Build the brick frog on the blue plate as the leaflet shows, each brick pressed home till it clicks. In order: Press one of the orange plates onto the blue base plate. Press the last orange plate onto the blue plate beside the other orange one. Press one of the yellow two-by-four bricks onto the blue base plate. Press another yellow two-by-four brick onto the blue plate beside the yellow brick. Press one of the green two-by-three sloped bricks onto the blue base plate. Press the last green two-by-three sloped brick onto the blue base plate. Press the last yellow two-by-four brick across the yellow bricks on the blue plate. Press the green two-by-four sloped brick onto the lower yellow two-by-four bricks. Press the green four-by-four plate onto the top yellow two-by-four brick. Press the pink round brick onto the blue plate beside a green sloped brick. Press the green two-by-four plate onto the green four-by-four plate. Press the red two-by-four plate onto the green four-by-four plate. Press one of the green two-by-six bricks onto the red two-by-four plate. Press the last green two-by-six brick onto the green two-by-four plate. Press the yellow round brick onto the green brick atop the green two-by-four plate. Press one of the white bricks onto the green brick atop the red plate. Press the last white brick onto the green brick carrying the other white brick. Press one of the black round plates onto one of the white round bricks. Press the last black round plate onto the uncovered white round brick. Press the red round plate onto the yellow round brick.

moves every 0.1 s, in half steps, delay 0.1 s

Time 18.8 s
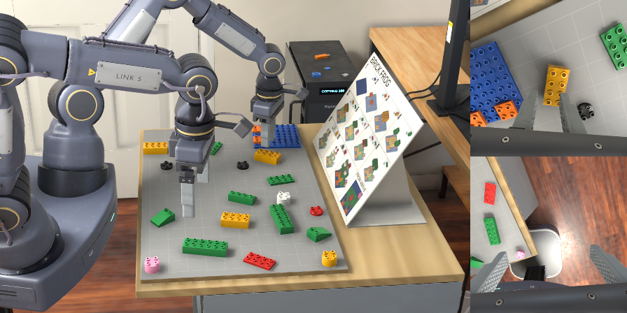C529 R486689548500600500483500401110e412612529 L525745701501600501461501408029e463638694

L500510492498504501500
hold
L498500501500500500500
hold
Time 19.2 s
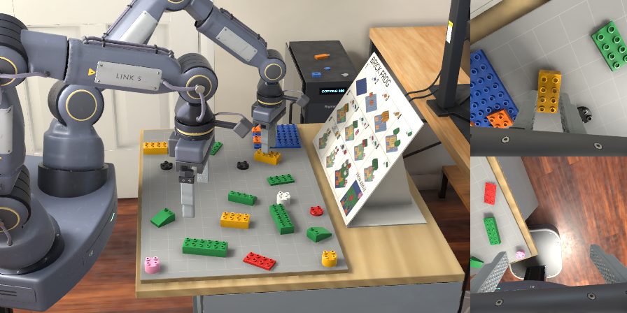C529 R486689548500600500483500401110e412612529 L525747700500600500457500410029e464639693

hold
L496506501500498500500
L494514502
L496516501500498500500
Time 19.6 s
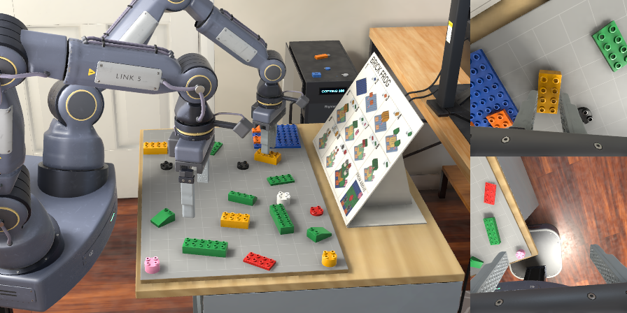C529 R486689548500600500483500401110e412612529 L525748700500600500457500410029e464639693

L497514499500498500471
hold
L497502499
hold
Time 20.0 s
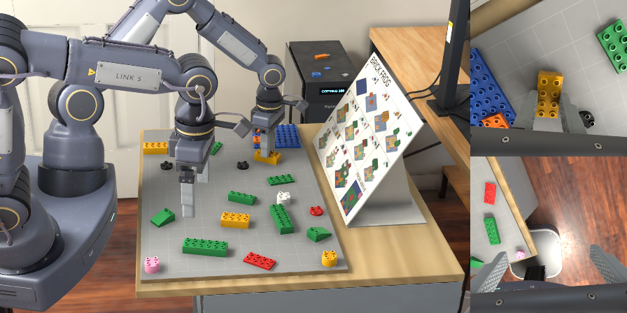C529 R486689548500600500483500401110e412612529 L525750700500600500458500409029e465641694

hold
hold
L497496499
L497476499
L499454504
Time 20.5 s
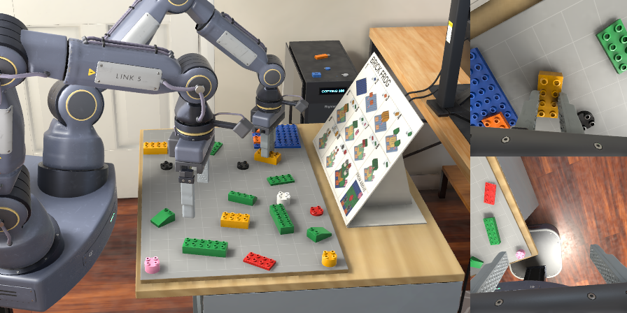C529 R486690548500600500483500401110e412612529 L525750700500600500458500409025e465641694

L506446525500490500500
L512450551500478500500
L517470576500468500500
L522488590500462500500
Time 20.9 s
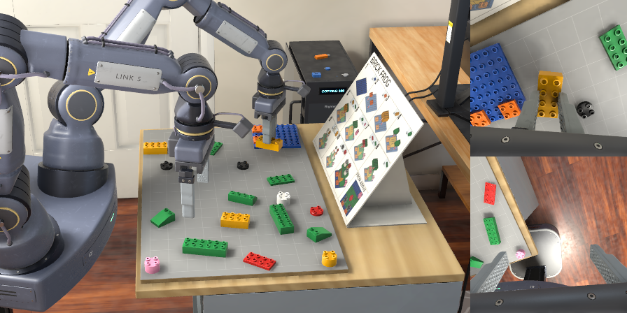C529 R486689548500600500483500401110e412612529 L526741705500600500465500406025e462638694

L521504588500460500500
L519510580502460499500
L513516561502464499500
L507520536502474499500
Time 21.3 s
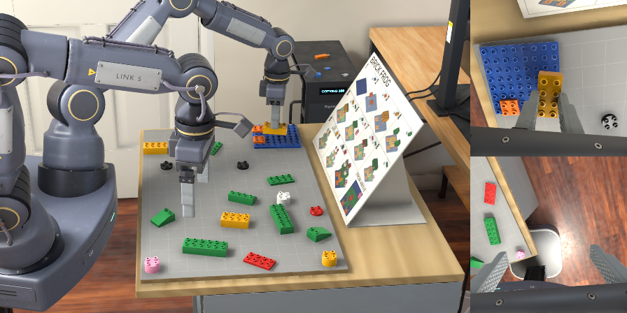C529 R486689548500600500483500401110e412612529 L531741723500600500492500400025e466645698

L503516516501486497500
L499508504499494498500
L497502499
L497500499500500500500
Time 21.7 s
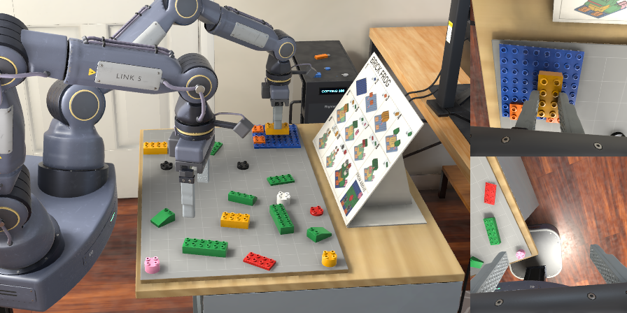C529 R486689548500600500483500401110e412612529 L532744728500600500505500400025e468649700

L499498498
hold
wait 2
L497508499
L497518499
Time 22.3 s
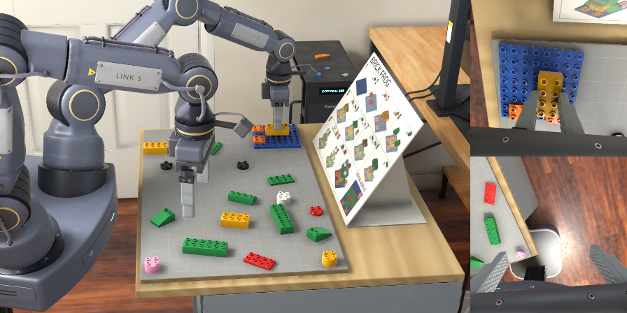C529 R486689548500600500483500401110e412612529 L532745728500600500505500400025e468650700

L495516497
L493506498
L494500500
L496502499
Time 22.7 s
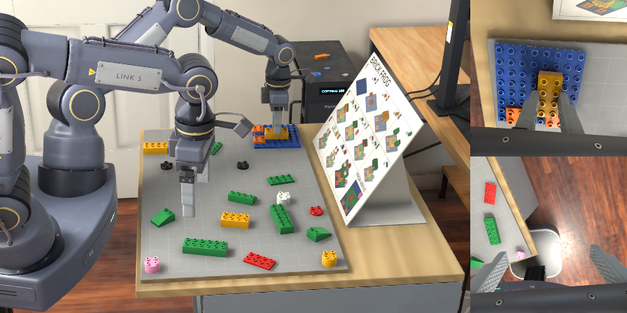C529 R486689548500600500483500401110e412612529 L532748728500600500505500400025e469651700

L499510498
L499516498
L499522498
L499526498
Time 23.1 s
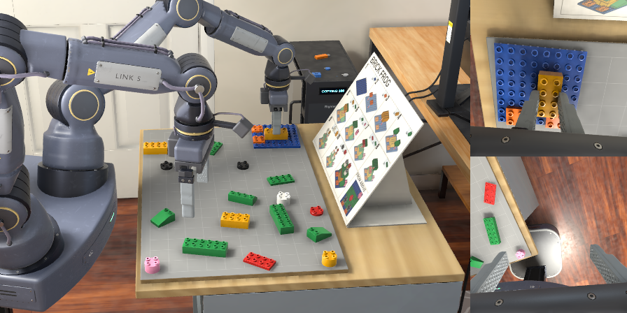C529 R486689547500600500483500401110e412612529 L531748728500600500505500400025e469651700

L499526498
L499522498
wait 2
L499510498500502500510
L499500498500502500509
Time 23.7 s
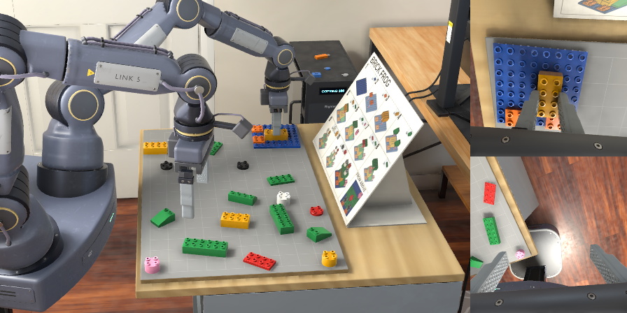C529 R486690547500600500483500401110e412612529 L531749728500600500505500400025e469652700

hold
L499498498
hold
L497494497
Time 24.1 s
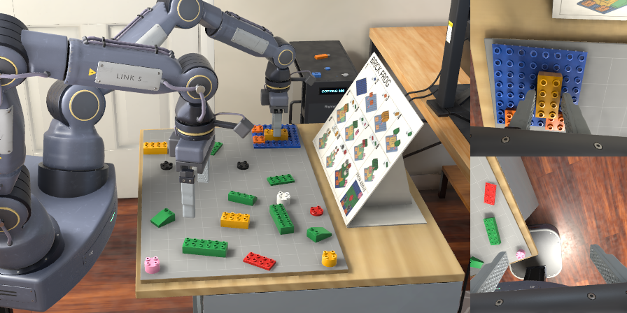C529 R486690548500600500483500401110e412612529 L532749728500600500505500400034e469651700

L495478489
L492464475500502500527
L483464445500514500500
L475476412500528500500
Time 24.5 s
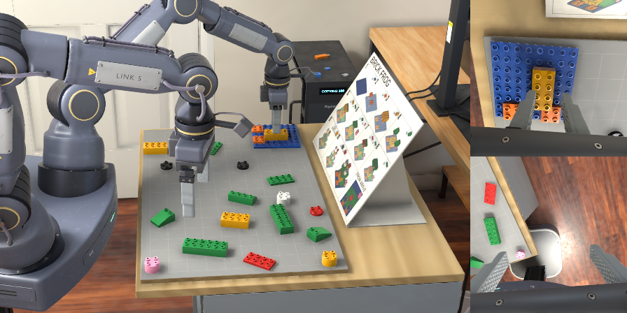C529 R486689548500600500483500401110e412612529 L531745725500600500503500400034e468648699

L469486388500544500500
L466494378500554500500
L466498377500560500500e480464477
L466498378500560500500
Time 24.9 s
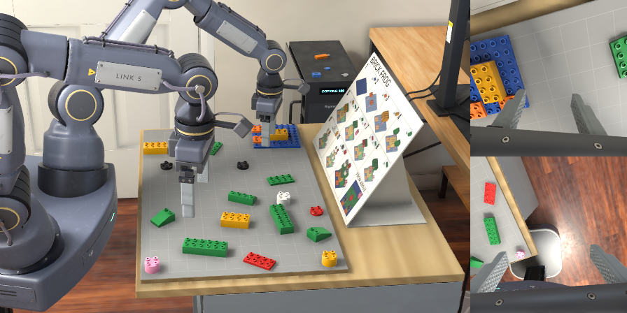C529 R486689548500600500483500401110e412612529 L524743702500600500471501404061e463637693

L466498377500560500500
L465498379500558500500
L466498378498558501500
L466498377499560503500
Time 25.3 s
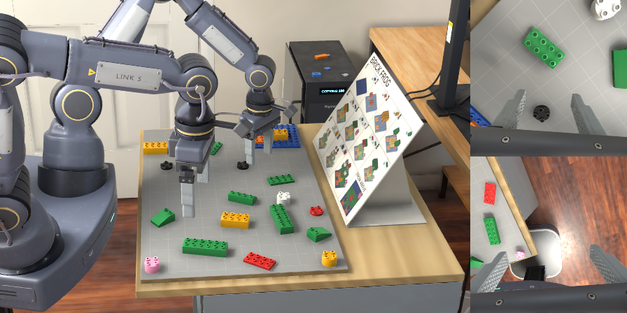C529 R486689548500600500483500401110e412612529 L518743677501600501433501425061e460632687

L466498377501560502500
L466498377500560500500
L466498378500558500500
L467500380498558501500
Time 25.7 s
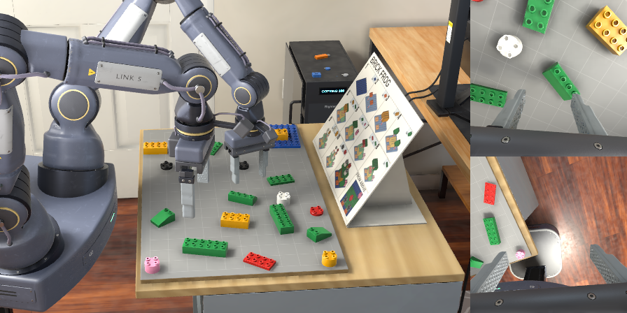C529 R486690547500600500483500401110e412612529 L511742651500600500408501460061e462629680

L466502385498560501500
L470504398500556500500
L478512423500548500500
L485520452500536500500
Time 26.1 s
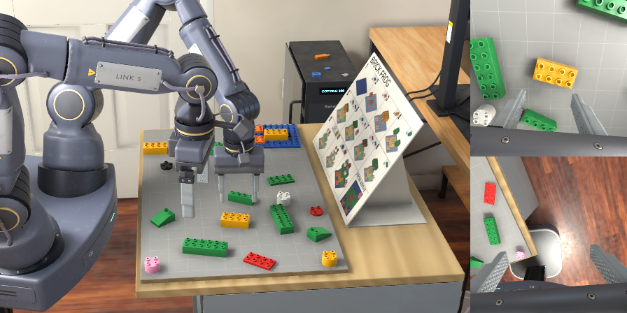C529 R486690547500600500483500401110e412612529 L505743628500600500400500501061e467630672

L493518477498520501500
L498512492
hold
hold
